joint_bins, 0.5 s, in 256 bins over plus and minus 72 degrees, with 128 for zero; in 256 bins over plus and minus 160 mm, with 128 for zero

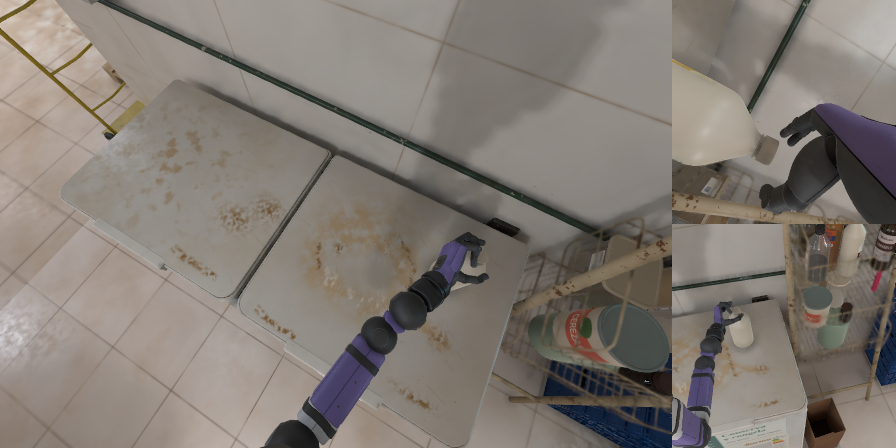R joints 11 -1 98 11 -14 -80, 553 -195 1178, 50 -84 -21, 86 50 8, 65, tips 15 8 122, 24 91 123, 7 86 123, -8 31 78, -18 32 69. Torso joints 553. Base. Camera 249 28 1811, 32 18 -93, 49 -87 0

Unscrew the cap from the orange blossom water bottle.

103 146 101 185 139 126 171 128 128 128 128 126 128 128 127 128 128 128 128 128 128 128 128 128 128 128
